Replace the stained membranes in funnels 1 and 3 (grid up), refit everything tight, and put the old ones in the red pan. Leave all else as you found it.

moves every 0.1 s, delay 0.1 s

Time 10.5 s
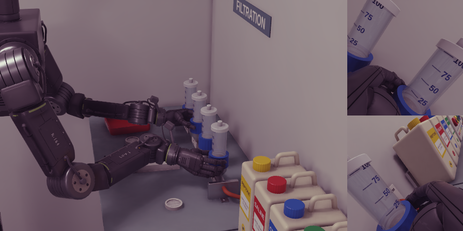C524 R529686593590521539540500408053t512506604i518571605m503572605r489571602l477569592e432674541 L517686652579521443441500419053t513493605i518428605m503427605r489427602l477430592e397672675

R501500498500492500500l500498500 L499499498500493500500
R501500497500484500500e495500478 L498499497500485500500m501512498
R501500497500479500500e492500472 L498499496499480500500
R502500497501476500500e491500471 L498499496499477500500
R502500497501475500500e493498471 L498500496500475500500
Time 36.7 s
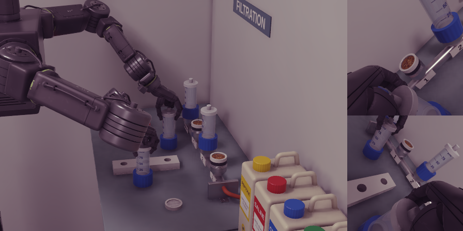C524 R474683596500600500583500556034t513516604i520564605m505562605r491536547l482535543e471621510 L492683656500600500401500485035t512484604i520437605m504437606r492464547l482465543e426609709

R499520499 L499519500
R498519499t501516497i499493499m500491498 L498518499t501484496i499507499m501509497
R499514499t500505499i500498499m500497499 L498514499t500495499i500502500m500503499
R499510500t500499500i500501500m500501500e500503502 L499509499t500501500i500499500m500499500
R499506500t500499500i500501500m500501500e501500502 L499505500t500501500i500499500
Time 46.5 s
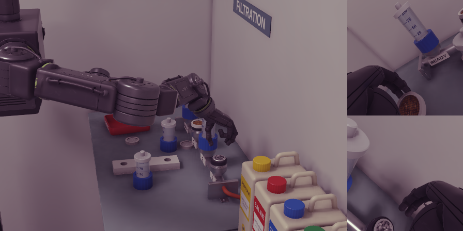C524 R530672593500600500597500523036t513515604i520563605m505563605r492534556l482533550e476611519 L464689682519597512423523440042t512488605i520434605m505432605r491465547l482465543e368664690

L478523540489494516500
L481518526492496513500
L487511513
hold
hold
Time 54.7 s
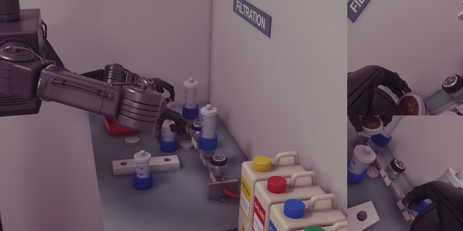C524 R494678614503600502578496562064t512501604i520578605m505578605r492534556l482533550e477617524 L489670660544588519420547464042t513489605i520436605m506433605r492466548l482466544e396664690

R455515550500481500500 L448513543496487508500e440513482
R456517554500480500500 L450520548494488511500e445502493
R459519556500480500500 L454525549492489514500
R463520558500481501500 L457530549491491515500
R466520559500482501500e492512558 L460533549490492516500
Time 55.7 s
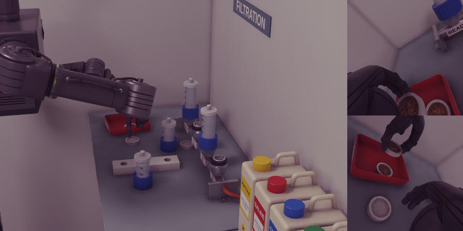C524 R462695661500600500535500594064t512501604i520578605m505578605r492534556l482533550e472629566 L452692698507600504423508436042t513489605i520436605m506433605r492466548l482466544e357658693

Re485516518
R497503507
L498501500
hold
hold
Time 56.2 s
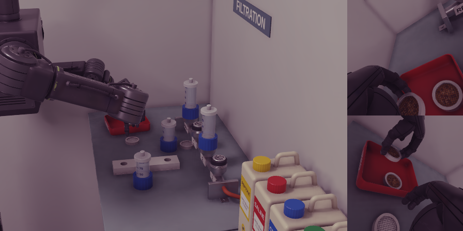C524 R460698668500600500529500596064t512501604i520578605m505578605r492534556l482533550e467635574 L448697704500600500425500434042t513489605i520436605m506433605r492466548l482466544e354655695

hold
hold
hold
R499500497
hold
hold
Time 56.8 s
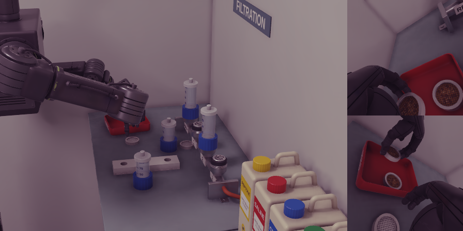C524 R460698668500600500529500596064t512501604i520578605m505578605r492534556l482533550e466635574 L447697704500600500425500434042t513489605i520436605m506433605r492466548l482466544e354655695

hold
R499499499
hold
R499500499 L499500499
R500506500e494510501 L500506499
R501514500e489519500 L501514498
R501522500e485525500 L501521498
R501525500t500504500i500497500m500497500e483526501 L500524498
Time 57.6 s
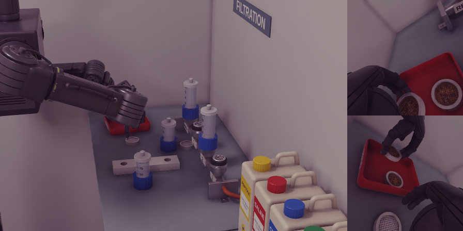C524 R460700668500600500529500596064t512501604i520578605m505578605r492534556l482533550e465638573 L448699704500600500425500434042t513489605i520436605m506433605r492466548l482466544e354656694

R500522500500500500500t500509500i500492500m500491500e484523501 L500520498
R499517499t500513500i500488500m500488500e487518501 L500515499t501483497i499508499m499509498r500499500l500499500
R499510499t500502500i500499500m500498500e490513500 L499509499t500494500i500503500m500503500
R499505498t500507500i500497500m500498500r500500499l500500499e492510499 L499505499t500501500i500499500m500499500r500501500l500501500
Rt501515498i499494499m500495499r500500497l500500498 Lt500501500i500499500r500501500l500501500
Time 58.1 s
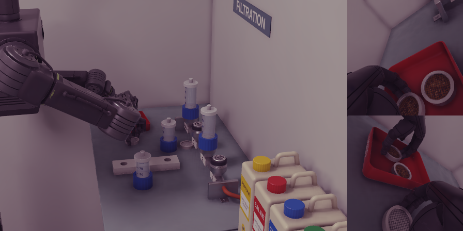C524 R460708669500600500529500596046t512510604i520569605m505568605r492534556l482533550e459647573 L448707704500600500425500434042t513489604i520436605m505433605r492465548l482466543e354658692

Rt502523496i499489499m500490498l501500498 Lt500501500i500498500m500498500
Rt502520496l501500498 L500499499t500502500i500498500m500498500
Rt502521496i499487499m499489498r500500498l501500498 L500496499t500503500i500497500m500497500
R500500499r500500498 L500490499t500506500i500491500m500493500r500500502l501501502
R500497499r500500498l500500498e498503499 L499482499i499492500m500494500r500499504l501501504
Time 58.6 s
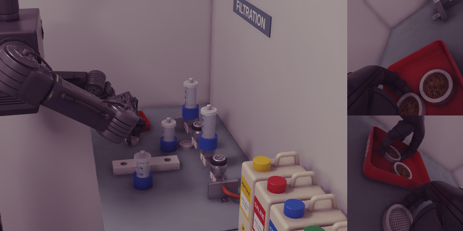C524 R460708669500600500529500596042t513513604i520568605m505567605r492534552l483533548e458648573 L448707703500600500425500434049t513493605i521433605m505430605r492466548l482466543e355658692

R501489498500501500500 L499476499t500503500r500500504
R503478497501502499500r500500498l500500498 L499474499m500499500
R509464496503504499500 L499480499i500499500r500500502l500500501
R516454494504506498500t501522495r500500498l500501498 L499488498l500500502
R525448491505509498500 Lr500500502
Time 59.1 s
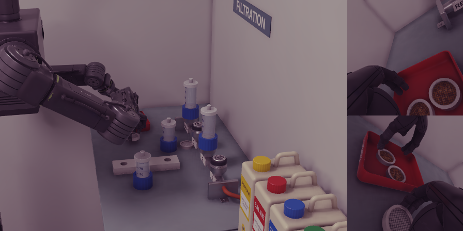C524 R461703668500600501531499595042t513513604i520568606m505567605r492534550l482533545e460648571 L448699704500600500425500434060t513497605i520425605m505424605r492466552l482468547e354656694

R532446489506511498500
R540447486505512498500r499501499l500501499 Lr499500502l500500501
R545452484504512498500e519478484
R550458482502511498500
R554465481501511499500
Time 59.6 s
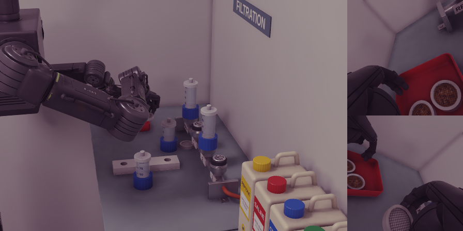C524 R476682664504600508544491589042t512513604i520568606m505567605r491535548l482535543e467641564 L448698703500600500425500434061t513498605i520424605m505424605r491466555l482468550e354656694

R558474479499511501500m501490498r500501499
R560483479497510502500
R562491478496509503500
R562496479495508503500
R556501482495507503500
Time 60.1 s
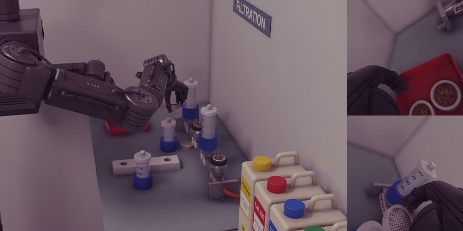C524 R500672657503600505557494582042t512513604i520568606m506567605r491535547l482535543e472633560 L448698703500600500425500434061t513498605i520424605m505424605r491466555l482468550e354656694

R546502485496506502500
R529503490
R514501494
L499499499
R500499498500500500500
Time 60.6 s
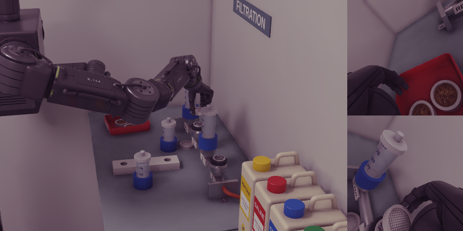C524 R517672652500600500563500578042t512513604i520568606m506567605r491535547l482535543e473629564 L448698704500600500425500434061t513498605i520424605m505424605r491466555l482468550e354656694

hold
hold
hold
R499507499
R499515499
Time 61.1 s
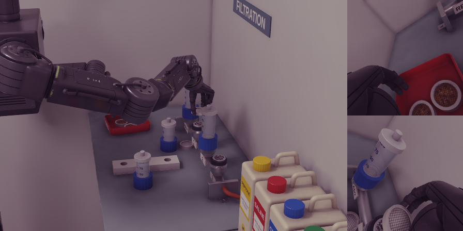C524 R518672651500600500563500578042t512513604i520568606m506567605r491535547l482535543e473629564 L448698704500600500425500434061t513498605i520424605m505424605r491466555l482468550e354656694

R499523498
R499526498e496508504
R499523498
R499518498t502516497i499491499m499492498
R499511499t501505500i500497500m500497500
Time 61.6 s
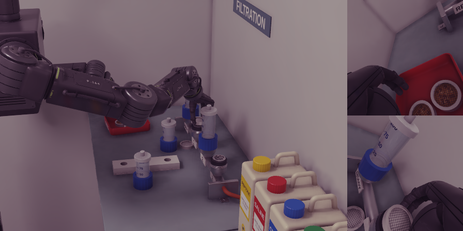C524 R518682651500600500563500578042t512513604i520568606m506567605r491535547l482535543e472632565 L448698704500600500425500434061t513498605i520424605m505424605r491466555l482468550e354656694

Rt500499500i500501500m500501500
R499502499i500501500
Rt500499500i500502500m500502500 L501499497500501500500t500501500i500498500m500498500
R499499499t500498500i500503500m500503500 L508494490502504498500
R499497499t500497500i500504500m500504500 L517489482504507496500t500501500
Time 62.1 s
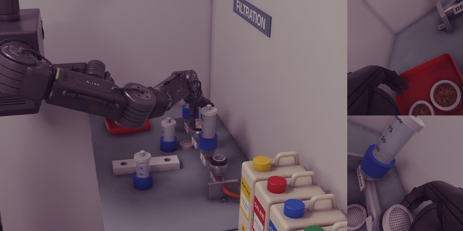C524 R518684651500600500563500578046t512511604i521570606m506569605r491535547l482535543e471633565 L448698703500600500425500434061t513498605i520424605m505424605r491466555l482468550e354656694

R499490498t500492500i500507500m500507500r500498502l500499502 L527482471506510493500
R498482497t500496500i500502500m500502500r500499505l500499505 L534478463506513491500
R492476491499502500500t500494500i499504500m500505500r500499504l500499503 L539475458505515492500
R484474483499504501500m500503500 L541475455504516493500
R472479471498507502500r500500502l500500501 L542475454502517495500
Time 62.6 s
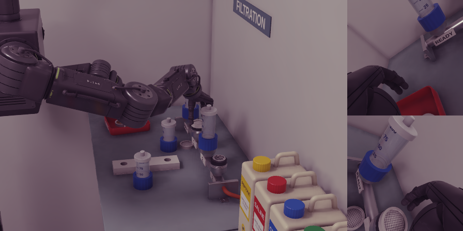C524 R516678650500600499564500577060t512503605i520576606m506576605r492534551l481533546e472632563 L461691691510599507416512448063t513499605i520423605m505422605r491466555l482468550e362660694

R462485461497508503500 L542475453501517497500
R456491453497509503500e503505449 L542476452500517500500
R454494448498510503500r500500502l501500501e505495447 L542477450499517503500e563499502
R454496446499510502500l501500501e506483446 L542480449497516506500e574470527
R454498446499509502500r500500502l500500501e506473448 L539482452497515508500e580449538
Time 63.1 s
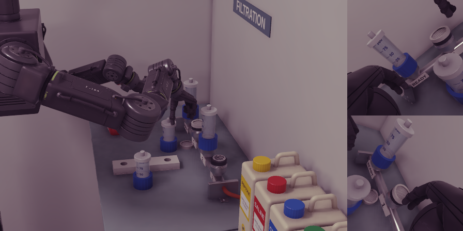C524 R503673636498600497572504570064t512501605i520578606m506577605r492534553l482533548e475632545 L478682674513599505407514467063t513499605i520423605m505422605r491466555l482468550e383664692

R455501445499508501500l500500501e504468449 L533487460497513510500e574444533
R455503443500507500500r500500501l500500501e501467451 L526490469498510511500e561452518
R455505441500507500500e494477450 L517493480498506508500e540468508
R457506441501506499500e489484450 L508495489
R462507446501505499500e487488456
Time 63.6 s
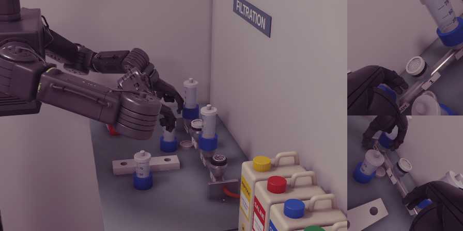C524 R484674611498600498580502560064t512501605i520578606m506577605r492534555l482533549e476621524 L492677657501600501401501484064t513499605i520423605m505422605r491466555l482468550e411647703

R468507455501504499500e486494462
R478506470e489498474
R488504484500501500500e493501486
Re498499495
hold
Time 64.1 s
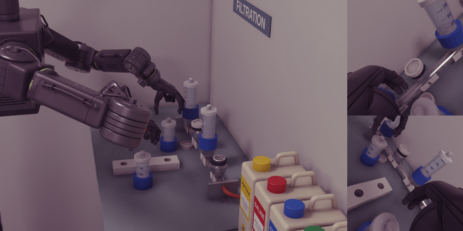C524 R474676596500600500583500557064t512501605i520578606m506577605r492534555l482533549e471619510 L492676656500600500401500485064t513499605i520423605m505422605r491466555l482468550e413645703

hold
hold
L499507498500501500500e501497501
L500516498e501496502
L500525498e499500501
L500531499t500498500i500503500m500503500e497505498
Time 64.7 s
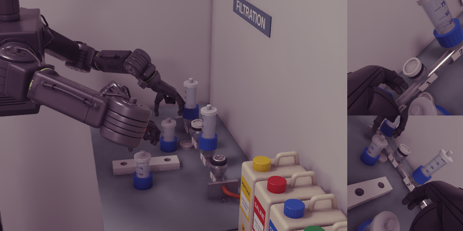C524 R474676596500600500582500557064t512501605i520578606m506577605r492534555l482533549e471619509 L492678656500600500401500485064t513499605i520423605m505422605r491466555l482468550e413644703

L499530499t500492500i500509500m500508500
L499526500t500489500i500512500m500512500
L498518500t500489500i500512500m500512500
L499510500t500490500i500512500m500512500
Lt500490500i500505500m500505500
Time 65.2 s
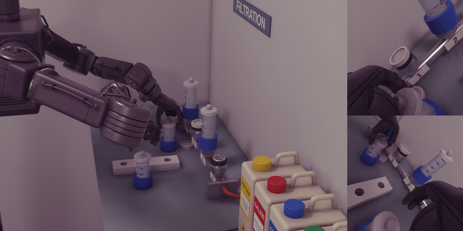C524 R474676596500600500582500557064t512501605i520578606m506577605r492534555l482533549e471619510 L492690656500600500401500486042t513489605i520435605m505434605r491466555l482468550e411647702

L499502499t500498500i500501500m500501500
Lt501489498i499503499m500504498r500500498l500499499
Lt502482496i499508498m500509497l501500498
Lt502480495i499509498m500510497r500500498l501500498
Lt501479495i499512498m500512497r500500498l501500498
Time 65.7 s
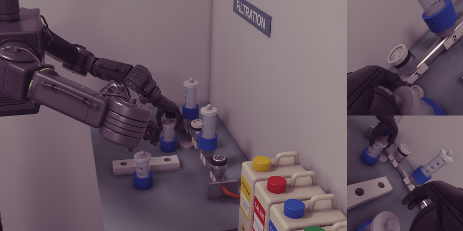C524 R474676596500600500582500557064t512501605i520578606m506577605r492534555l482533549e471619510 L492691655500600500401500486036t513486605i520438605m505437605r491466554l482467549e411647702

Lr500500498l501500498
Lr500500498
L499499500r500500498l500500498
L499498500
L499492500r500500498l500500498
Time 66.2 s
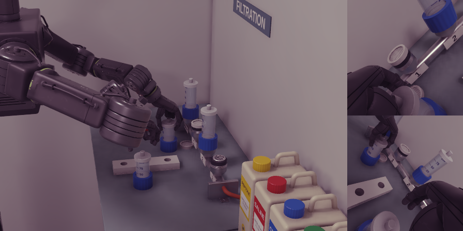C524 R474676596500600500582500557064t512501605i520578606m506577605r492534555l482533549e471619510 L492691655500600500401500486035t513486604i521439605m506438605r491466551l482467546e411647702

L499484499
L499472498t502478495r500499498l500499499e508488505
L501462496500501500500e514477509
L504454492500503500500e522466511
L507450487500505500500e528458509
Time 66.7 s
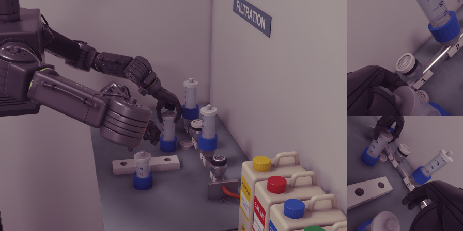C524 R474676596500600500582500557064t512501605i520578606m506577605r492534555l482533549e471619510 L493682655500600500401500486035t513486604i521439605m506438605r492465548l482466544e413644704

L511447483500506500500r500499499l500499499e532452506
L514446482500507500500e533448502
L520447485e533446498
L526451490500502500500e531448494
L535461497500497500500e530452489
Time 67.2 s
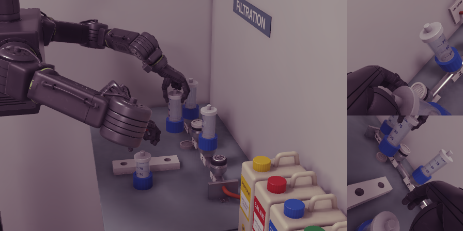C524 R474676596500600500582500557064t512501605i520578606m506577605r492534555l482533549e471619510 L499661649500600500400500494035t513486604i521439605m506438605r492464547l482465543e425625706

L542473503500493500500e529458484
L543487507500491500500e525471482
L539496509500490500500e521483482
L526500507
L512501504500496499500
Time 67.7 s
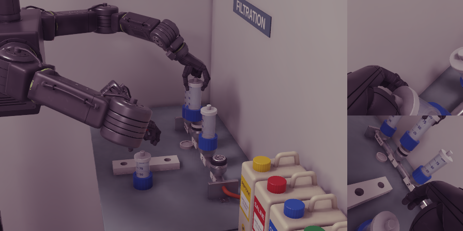C524 R474676596500600500582500557064t512501605i520578606m506577605r492534555l482533549e471619510 L516653650499600500401499484035t513486604i521439605m506438605r492464547l482465543e437609700

hold
hold
hold
hold
hold
L500505500
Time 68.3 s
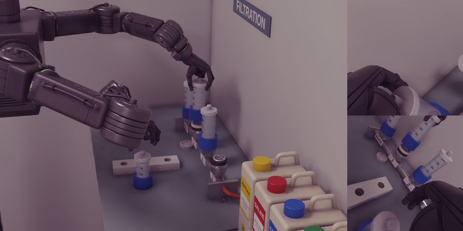C524 R474676596500600500582500557064t512501605i520578606m506577605r492534555l482533549e471619509 L518653651500600500402500482035t513486604i521439605m506438605r492464547l482465543e438609699

L500511499
L500518499
L499520499
L499520499
L499519499t501483497i498508498m499508498
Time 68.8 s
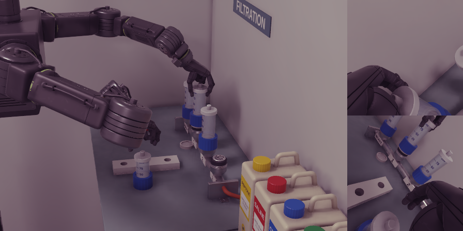C524 R474676596500600500582500557064t512501605i520578606m506577605r492534555l482533549e471619509 L518659651500600500402500482035t513486604i521439605m506438605r492464547l482465543e438611699

L499516500t500494499i499503499m500503499
L499513500t500501500i500499500m500499500
L499508500t500501500
Lt500501500i500498500m500498500
Lt500502500i500498500m500498500
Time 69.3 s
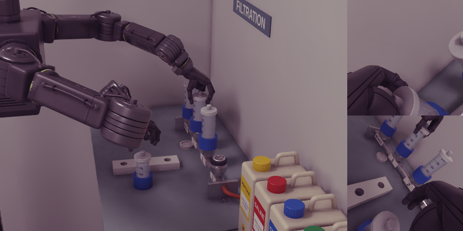C524 R474676596500600500582500557064t512501605i520578606m506577605r492534555l482533549e471619509 L518665651500600500402500482039t513488605i520438605m505437605r492464547l482465543e438615698

Lt500505500i500493500m500494500r500500501l500500501
Lt500510500i500489500m500490500r500501504l501502502
Lt500507500i500490500m500491500r500501503l501501504
Lr500502503l500501503
Lr500502503
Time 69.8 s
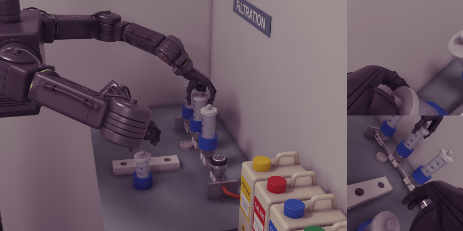C524 R474676596500600500582500557064t512501605i520578606m506577605r492534555l482533549e471619509 L518665651500600500402500482057t513496605i520427605m505427606r492465550l482467545e438615698

L498497500t500502500i499497500m500497500l500500501
L498492500t500502500r500500502l500500501
L499482500i500498500l500500501
L498472500r500500501l500500501
L491463502500497499500r500500501l501500501e498479505
L481461504500494498500l501500501e493468511
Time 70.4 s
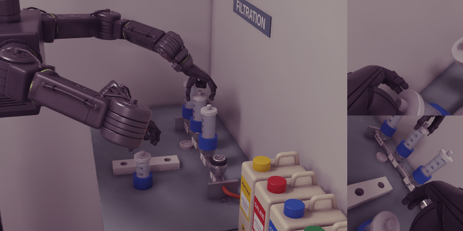C524 R474676596500600500582500557064t512501605i520578606m506577605r492534555l482533549e471619509 L518661651500600500402500482064t513499605i520423605m505423606r492467554l482467548e438613698

L466471508501489497500r500499501l500500501e487464516
Re500500500 L455488511501486497500l500500501e481465519
L450510512501486498500l500500501e480472518
L452531511500489499500e484486513
L461548508500494500500e489505509
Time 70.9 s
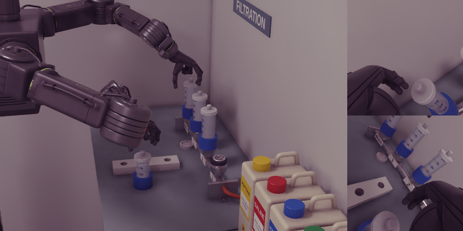C524 R474676596500600500582500557064t512501605i520578606m506577605r492534555l482533549e471619509 L505652654504600501405504468064t513499605i520422605m505423606r492466555l482467549e432600705

Re500500500 L471558505500499501500e493519506
L481564503500503502500e497529502
L488567502499506502500e500529499
L494569502499508502500
L499567502499510502500
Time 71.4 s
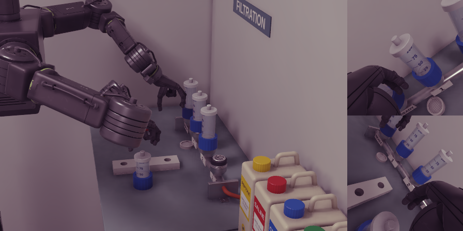C524 R474676596500600500582500557064t512501605i520578606m506577605r492534555l482533549e471619509 L494675657503600501406503466064t513499605i520422605m505423606r492466555l482467550e429606707

L502559502499510502500
L502550503500509502500
L502532502500506501500
hold
hold
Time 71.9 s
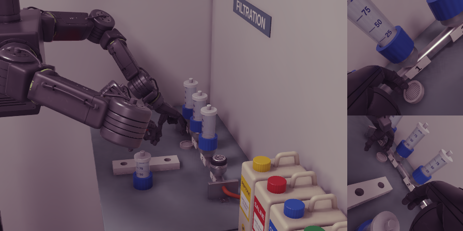C524 R474676596500600500582500557064t512501605i520578606m506577605r492534555l482533549e471619509 L495698658500600500402500478064t513499605i520422605m505423606r492466555l482467550e430617705

hold
hold
L499506499e503501497
L499513499e504504495
L499518499
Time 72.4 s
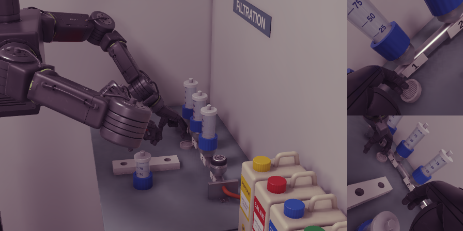C524 R474676596500600500582500557064t512501605i520578606m506577605r492534555l482533549e471619509 L495701658500600500402500479064t513499605i520422605m505423606r492466555l482467550e430618705

L499518499
L498514499
L497509500500500500500
L492505500
L488502500
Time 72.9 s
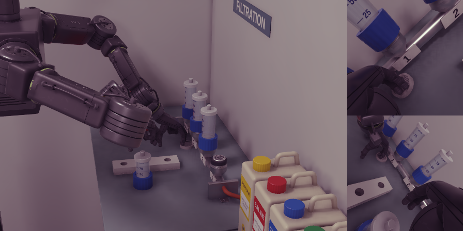C524 R474676596500600500582500557064t512501605i520578606m506577605r492534555l482533549e471619509 L494707657500600500402500479064t513499605i520422605m505422605r492466555l482467550e431622703

L482501501
L477501501
L474501501
L473501502i499502500
L473501501e488500509
